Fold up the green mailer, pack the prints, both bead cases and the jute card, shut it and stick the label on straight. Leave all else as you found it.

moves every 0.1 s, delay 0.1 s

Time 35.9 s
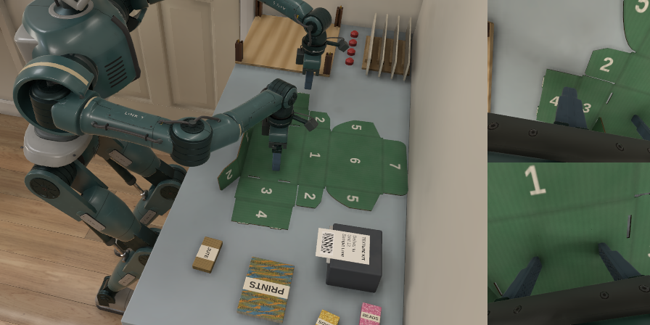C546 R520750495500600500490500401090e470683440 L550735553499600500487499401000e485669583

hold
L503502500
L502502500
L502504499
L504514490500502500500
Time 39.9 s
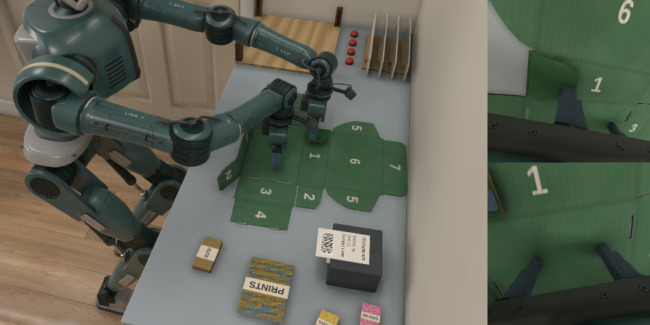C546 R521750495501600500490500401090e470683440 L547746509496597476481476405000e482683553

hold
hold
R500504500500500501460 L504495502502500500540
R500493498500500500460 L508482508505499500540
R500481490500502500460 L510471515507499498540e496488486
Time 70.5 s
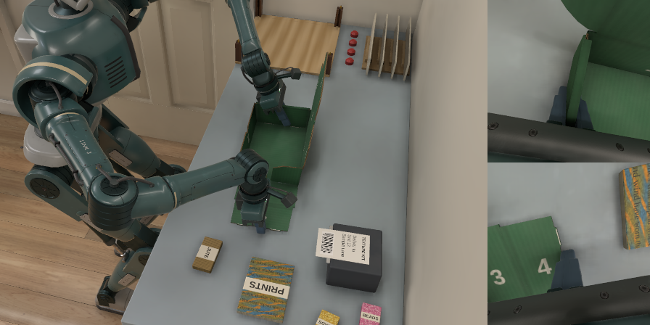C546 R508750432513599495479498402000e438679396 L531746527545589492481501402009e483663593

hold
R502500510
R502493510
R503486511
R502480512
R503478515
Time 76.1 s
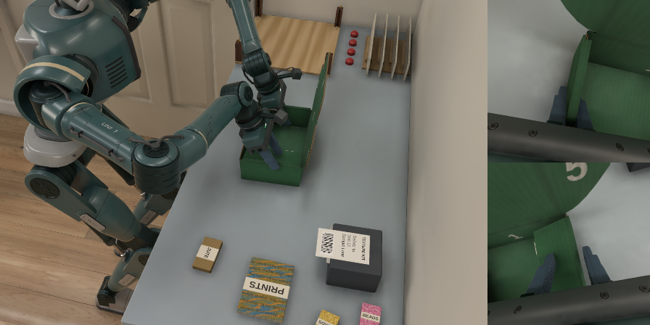C546 R519734474547588491480500402043e457675414 L531746527544589493482501402009e483663593

R502523499
R502524497
R501522496
R501514498
hold
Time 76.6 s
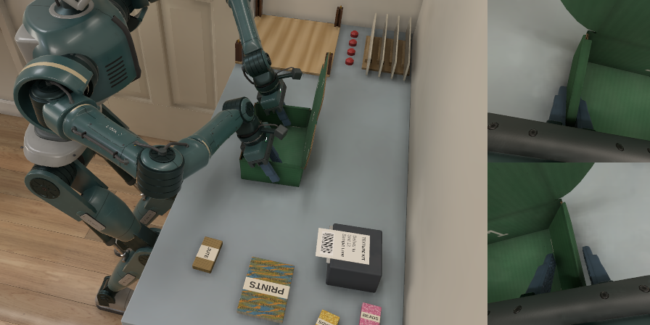C546 R520745473547588491480501402044e457679414 L531746527544589493482501402009e483663593

hold
R501503498499501499460
R501503496499501499460
R501503496499500500460
R501502494499501499467
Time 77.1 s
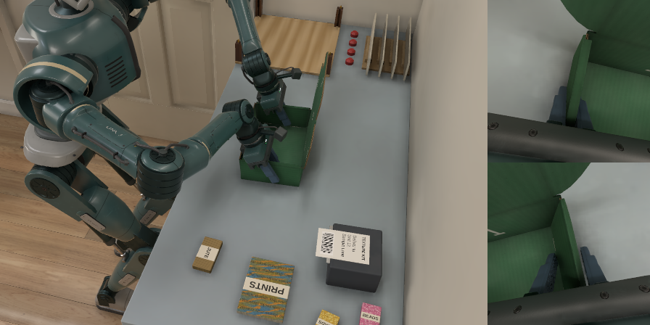C546 R519745473547588491480500402031e457679414 L531746527545589492482501402009e483663593

R501502495
R501502498
hold
R502502501
R502502501500501499500
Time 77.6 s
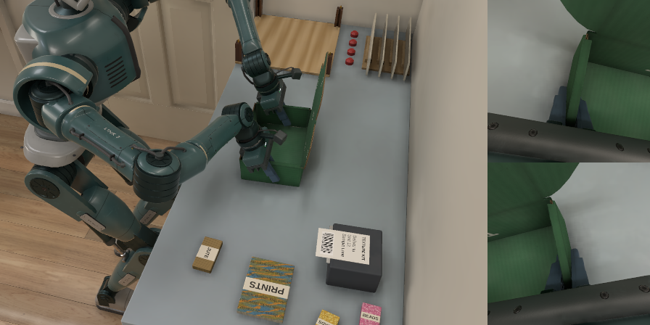C546 R519745471547588491481500402008e456679412 L531746527545589493482501402009e483663593

hold
hold
R502506501500501499507
R502510500
R501515499
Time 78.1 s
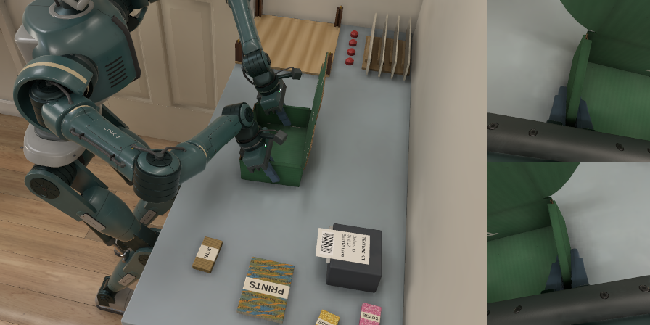C546 R519746471547588491481500402009e456680412 L531746527544589493482501402009e483663592

R501518498500502499507
R500522498
R500525497
R501524497499500499507
R501523496
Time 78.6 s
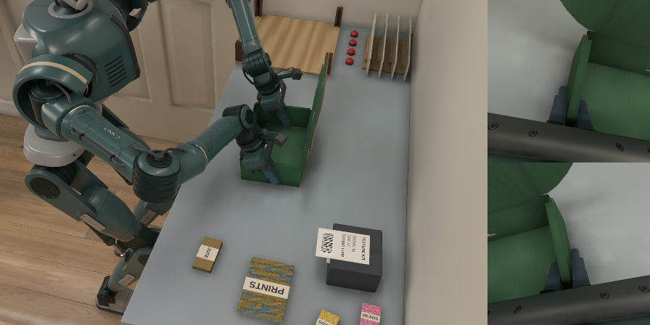C546 R519747471545589491480501402010e456681413 L531746527544590493482501402009e483663592

hold
hold
R502502499500500500500
hold
hold
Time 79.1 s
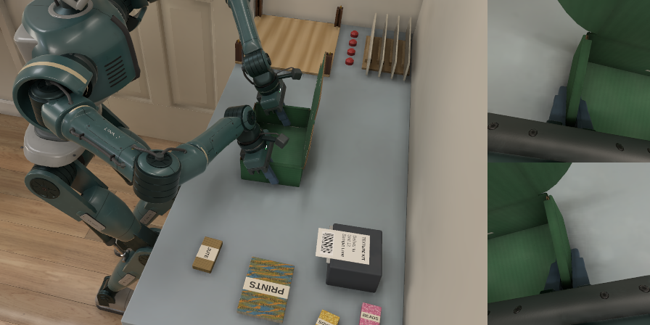C546 R519748471542590492481501402010e456681413 L531746527544589493482501402009e483663593

hold
hold
hold
R501501500500500500500
hold
hold
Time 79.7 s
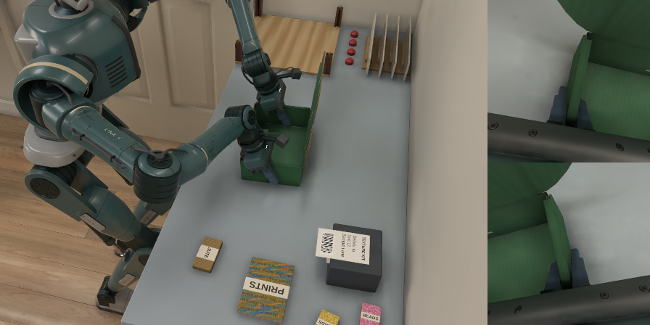C546 R519748471542590492481501402010e456680413 L531746527545589493483501402009e483663593

hold
R501501500500500500500
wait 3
R502511498499501497540 L502511500502500496531
R503520497498501494540 L502515500
R501523496498501496540 L501520500
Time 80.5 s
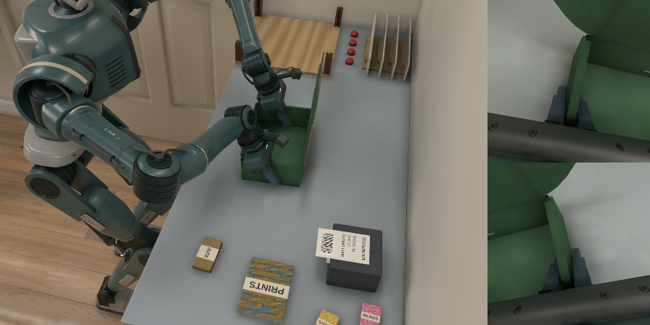C546 R519747471546589492480501402022e456681413 L531746527545589493482502402021e483663592

R500524496498501498540 L501522500
R500523496498501497540 L501522500
R501521496498501496540
R499515497497501496540 L502519500
R496506498497500496540 L500513501
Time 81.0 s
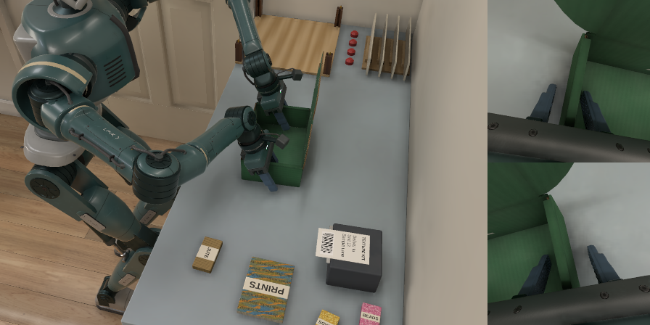C546 R519748471543590492480501402067e456681413 L531747527543590493481501402040e483664592

R489490500498500496540 L494498502500499495500
R484471503499500497534 L488480503500499496500
R484456505499500498500e495477493 L487463503500499496500e492474512
R483452505500499500500e496473495 L485455503499500499500e490470512
R484453501500498502500 L484457504499500501500
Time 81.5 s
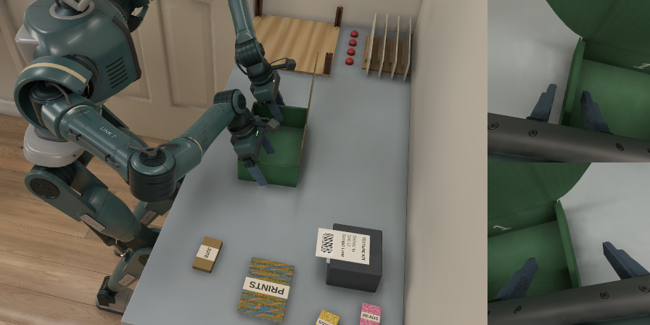C546 R511732472543590492481500402110e454673410 L524734528543590493482501402040e480655597

R484456495499496503500 L485458506499500502500
R481469477498492505500 L492462520
R478483459496487507500 L500469532
R476494449495484508500 L502482524
R475499445495483508500 L501494509
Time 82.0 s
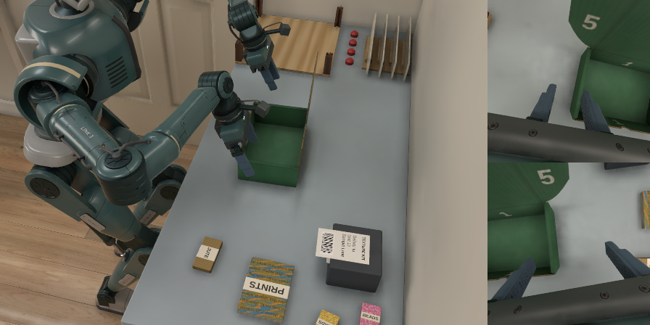C546 R500717457535593494499494400110e439667397 L521716538542591492482500402040e472647610

R474501443496483508500
R474501443496483508500e448502477
R474501444496482508500
R475501444496482508500
R475501444497482508500
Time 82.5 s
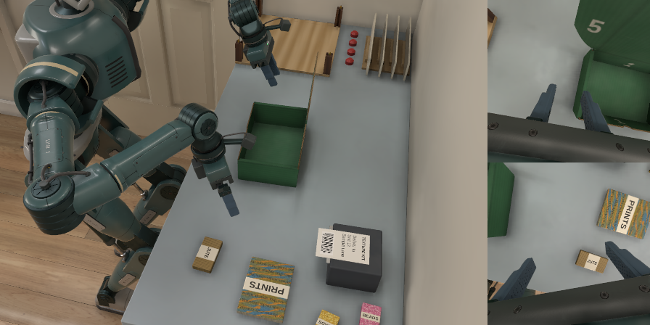C546 R486718426523597496532489406110e412670386 L521716538541591492482500402040e472647610

R475500444498481508500
R474500444498481508500
R474501444498482508500
R475503445499482508500
R476506446499481507500
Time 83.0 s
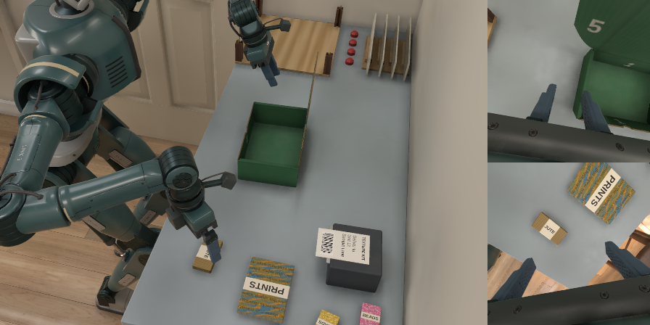C546 R473718395509600499563494423110e394673384 L521716538541591492482500402040e472647610

R477516448500481507500
R479524454500482506500
R487518472500489504500
hold
hold
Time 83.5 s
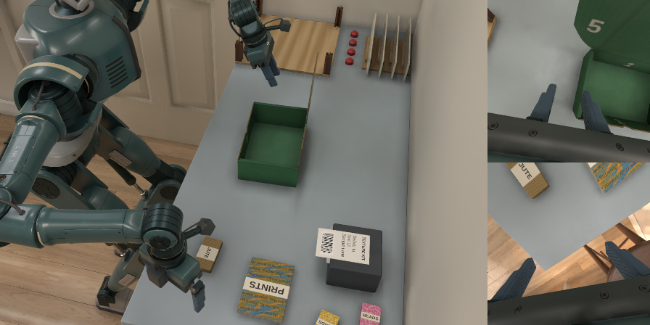C546 R464725376500600501580501440110e389674384 L521716538541591492482500402040e472647610

hold
hold
hold
L499500500
R499499500 L499499501
hold
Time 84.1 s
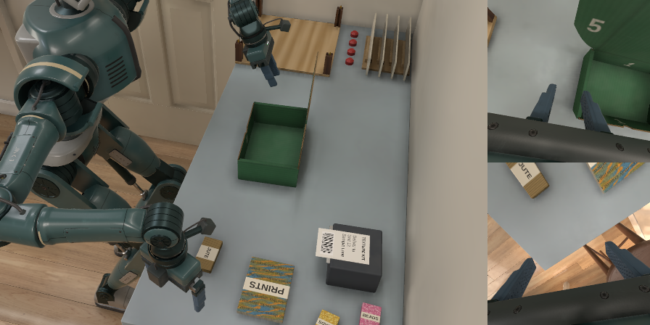C546 R464725377500600500580500440110e389674384 L521716538541591492482500402040e472647610

hold
hold
hold
B499497508
B498491522
B496483538
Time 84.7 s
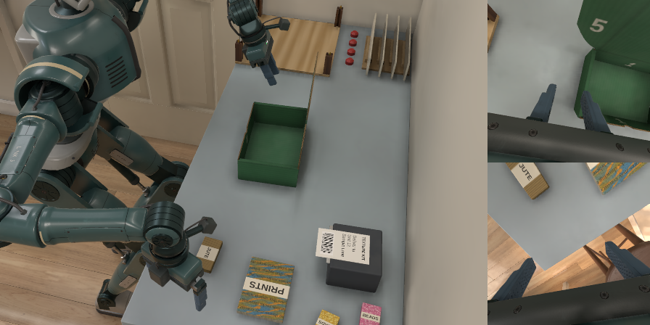C546 R467725377500600500581500442110e392675383 L519716541542591493484500401040e469647611

B495477552
B494473562
B493471568
B493471568
B494473564
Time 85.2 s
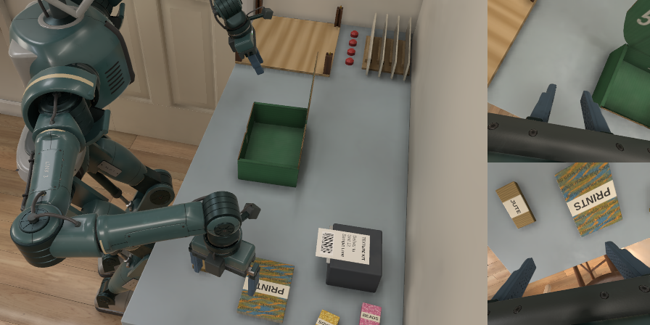C546 R494725385500600500592500462110e419674373 L507716556542591503507500400040e442647613

B495476556
R500500501 B496481544
B497488530
B499495513
hold
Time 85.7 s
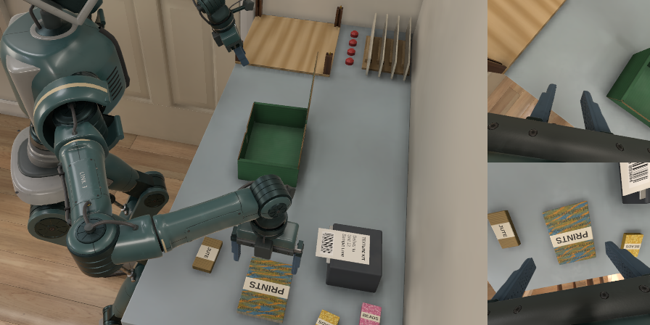C546 R509725393500600500597500476110e438674370 L498716563541591509522500402040e425647611

hold
hold
hold
hold
R501517498
R502533496500499500500
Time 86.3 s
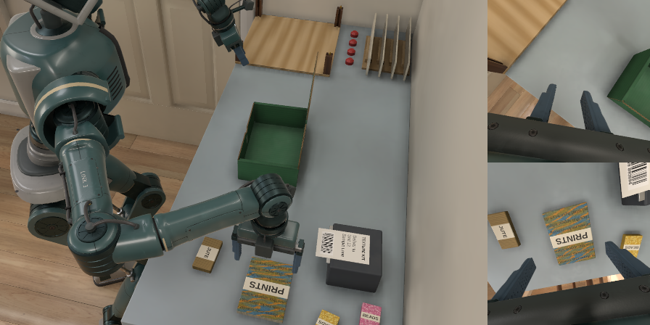C546 R509725393500600500597500475110e437675370 L498716563541591509521500402040e426647611

R502539495
R501536497
R500531499
R500525500
R500520500
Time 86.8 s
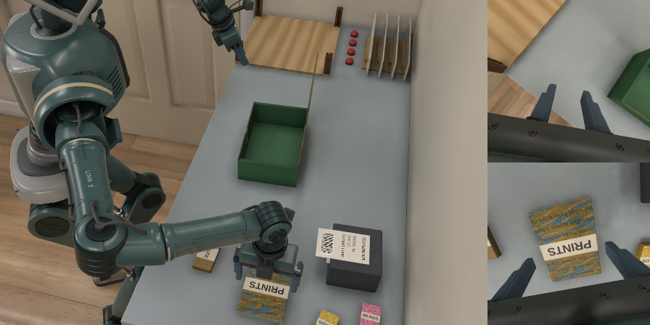C546 R510744391500600500597500477110e439675370 L498716563541591509521500402040e426647611

R501515500
R500509500
R500503500
hold
hold
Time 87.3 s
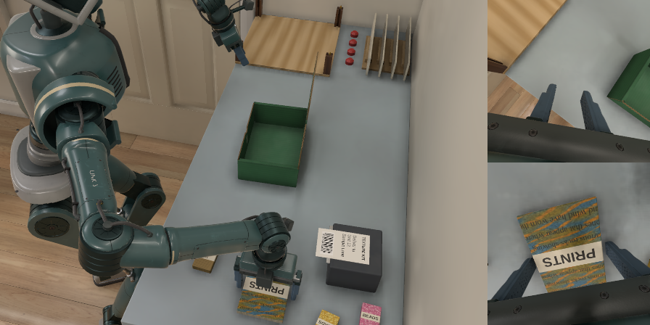C546 R510750391500600500597500477110e440676371 L498716563541591509521500402040e426647611

hold
R500499500500500500485
hold
R500500500
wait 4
R500499500
R500495500
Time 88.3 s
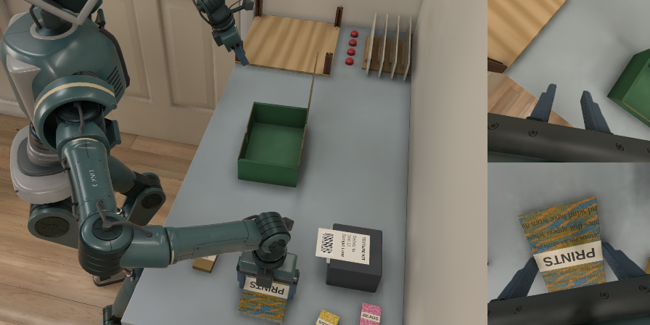C546 R510750391500600500597500477098e440676371 L498716563541591509521500402040e426647611

R500482500
R500467500
R500452501
R499446504
R497454515
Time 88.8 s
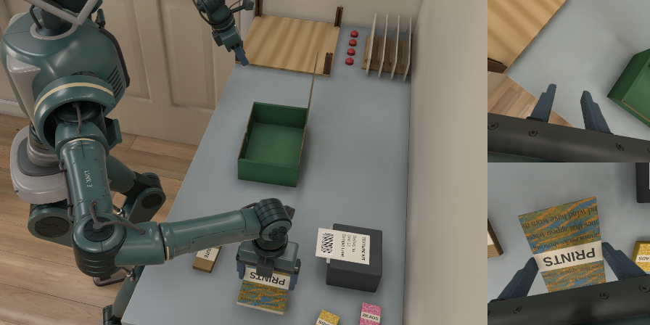C546 R510733391500600500597500476098e437675370 L498716563541591509521500402040e426647611

R494467528500499500500
R492481544
R490492555
R489497560500499501500
R489498560
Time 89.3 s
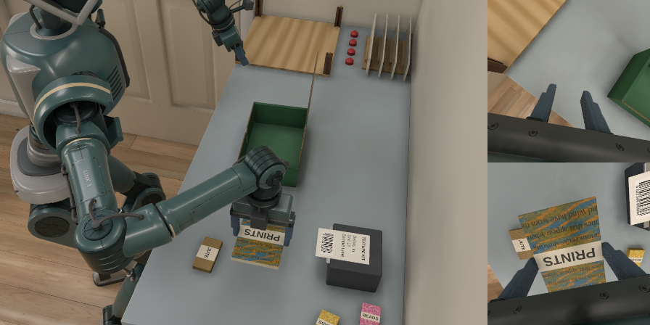C546 R506721412500600500597500477098e443674372 L498716563541591509521500402040e426647611

R490498561500499500500e529494514 Le500500500
R492498560
R500497559
R508499559
R514500560500499500500
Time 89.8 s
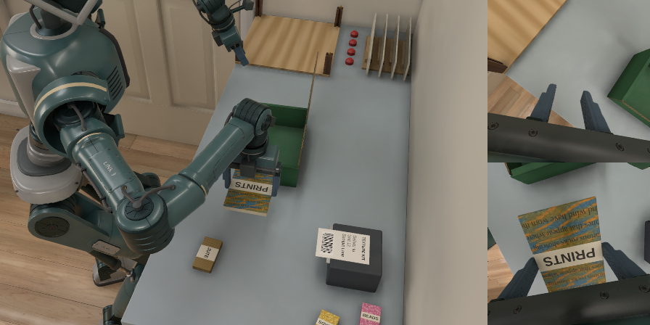C546 R503720445500600500598500478098e463671384 L498716563541591509521500402040e426647611

R515500560
R515499560501499500500e538494546
R516500559e533493548
R516501558
R516504557500499500500
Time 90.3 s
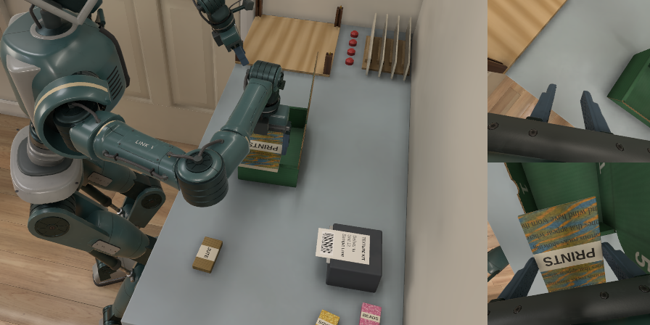C546 R511720477500600500598500480098e483668410 L498716563541591509521500402040e426647611

R515513556
R513521550
R508516530
R504506509
hold
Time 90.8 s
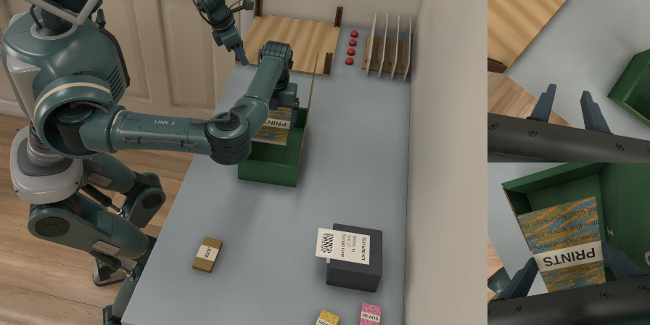C546 R516726501499600499598500481098e490671430 L498716564541591509521500402040e426647611

R500500499
R500502500
R500512499
R501523499
R501532499
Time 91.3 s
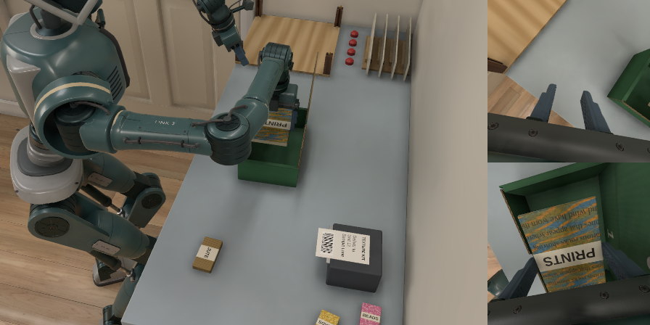C546 R516730500500600500598500481098e490673430 L498716563541591509521500402040e426647611

R501535500
R500533500
R500528500
R500520500
R500513500
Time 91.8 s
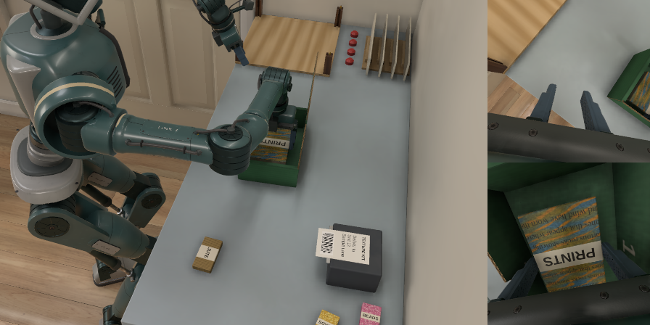C546 R517747500500600500598500481098e490681431 L498716563541591509521500402040e426647611

R500507500
hold
hold
R500501500500500500510
R501500500500500500509
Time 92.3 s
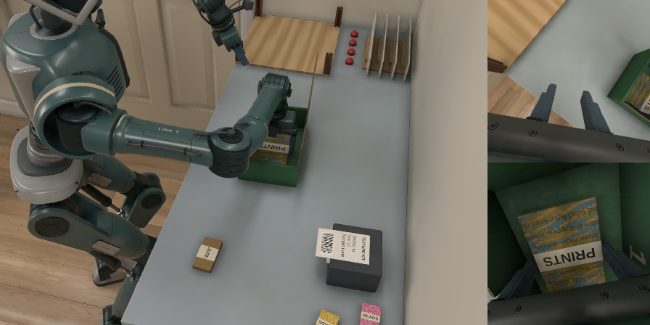C546 R517749500500600500598500481098e490682431 L498716563541591509521500402040e426647611

R502492499
R502480499
R502465500
R501455499
R499453496
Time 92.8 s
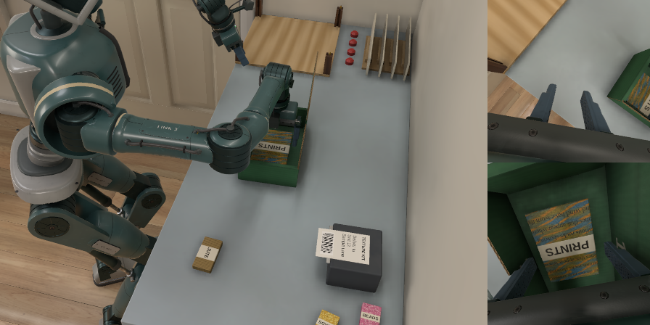C546 R518736500500600500598500481107e490676430 L498716563541591509521500402040e426647611

R496458489500503499500e497477488
R491473469500509497500
R486487450499515496500
R483494439499519495500
R482496438500520495500
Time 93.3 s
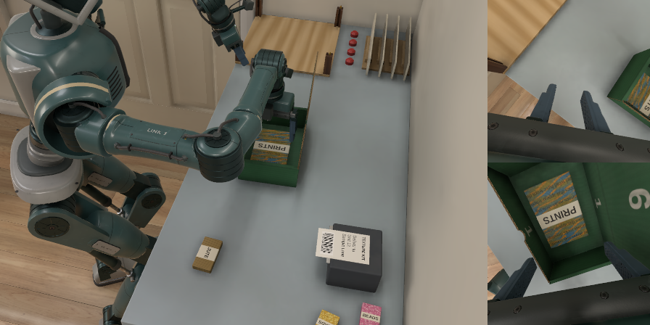C546 R512722481506600499592494462107e483669410 L498716563541591509521500402040e426647611

R482497438500519495500
R483497438500519495500
R483496438500519495500
R485496439501519495500
R497497441502519494500
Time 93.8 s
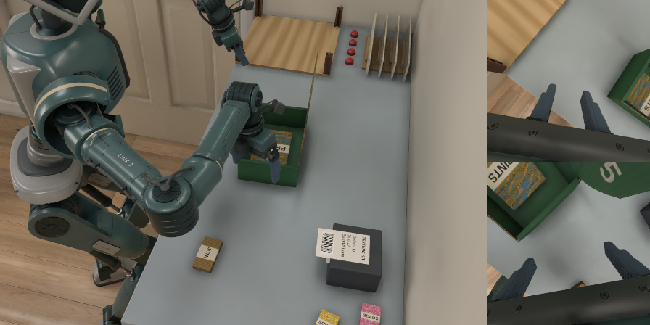C546 R504720447516599497572486432107e460671382 L498716563541591509521500402040e426647611

R512499445502519494500
R528500449502518495500
R540500452503518494500
R545500453503519494500
R546500452503519494500
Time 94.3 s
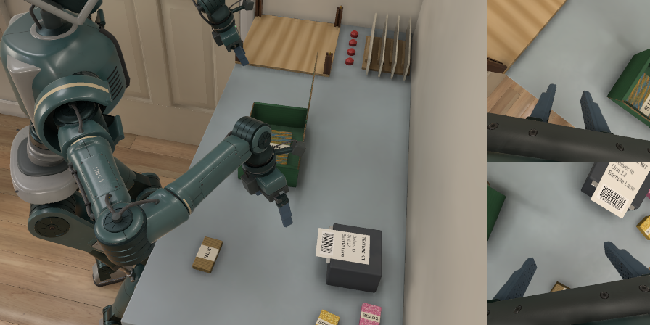C546 R519720420525597495542485411107e447673374 L498716563541591509521500402040e426647611

R546500453504518493500
R546500453504518493500
R546499454504518493500e512496506 Le500500500
R547500454505518493500
R547500454505518492500
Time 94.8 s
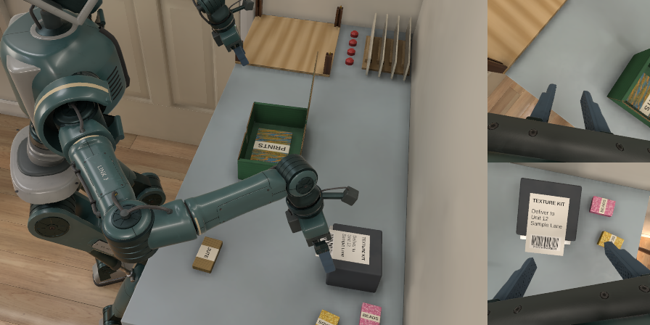C546 R544720394534594493508490401107e452673377 L498716563541591509521500402040e426647611

R546505454505518492500
R544514457506518492500
R539523462505517493500
R524517477503510495500
R510506493
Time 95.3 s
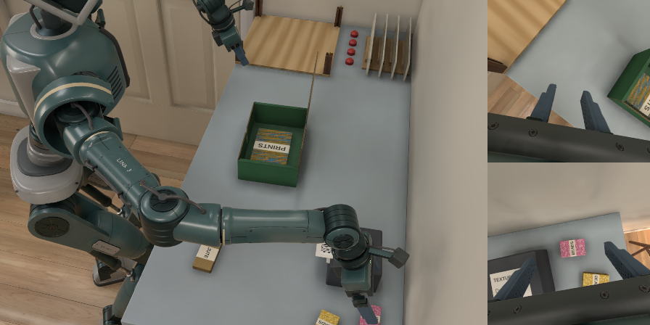C546 R563727373542590491478500402107e465675386 L499716563541591509521500402040e426647611

hold
R501500502
hold
hold
R500504500500501500474
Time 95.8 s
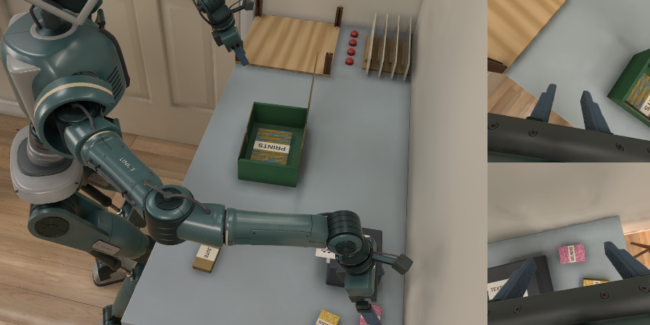C546 R564727373543590491479500402107e465675386 L498716563541591509521500402040e426647611

R499511500
R499525500
R498537500
R499538500
R500532500
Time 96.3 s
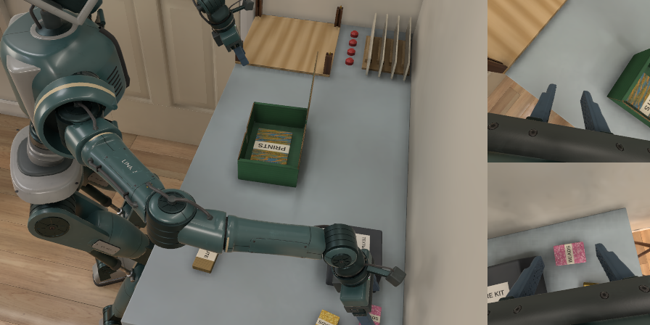C546 R563741373543590490478500403081e465679386 L498716563541591509521500402040e426647611

R500524501
R500517500500501500500
R500509500
hold
hold
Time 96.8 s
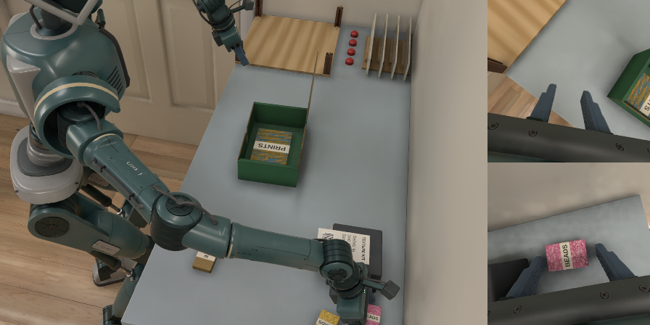C546 R563749373543590490477500403081e467682388 L498716563541591509521500402040e426647611

hold
hold
R500500500500500500474
hold
hold
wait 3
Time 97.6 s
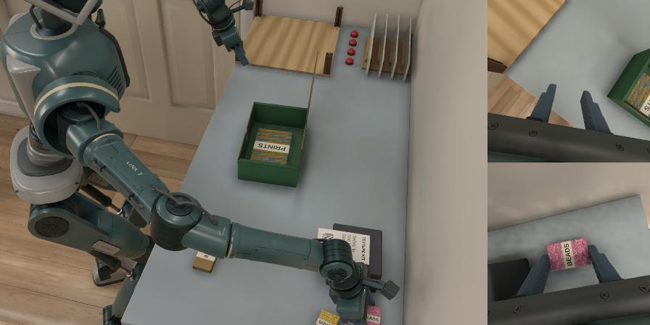C546 R563749373543590490477500403059e467682388 L498716563541591509521500402040e426647611

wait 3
R500499500
R500495500
R500481500
R499466500
R499452501
R497446503500499500500
